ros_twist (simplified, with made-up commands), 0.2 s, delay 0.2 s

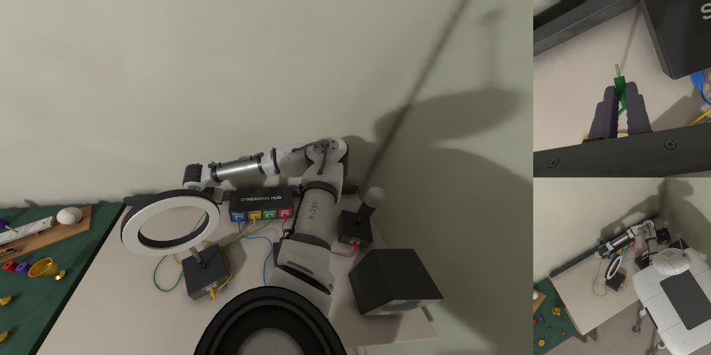R 678 238 121, 29 6 -96, -5 -100 -8, 11. Base. Camera 252 3 694, 72 3 -70, 4 -100 0

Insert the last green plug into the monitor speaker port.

twist: {linear: {x: 0.004, y: -0.238, z: 0.028}, angular: {x: -0.04, y: 0.17, z: 0.19}}
gripper: {position: 0.000}
cmd_vel: {linear: {x: 0.000, y: 0.000}, angular: {z: 0.00}}
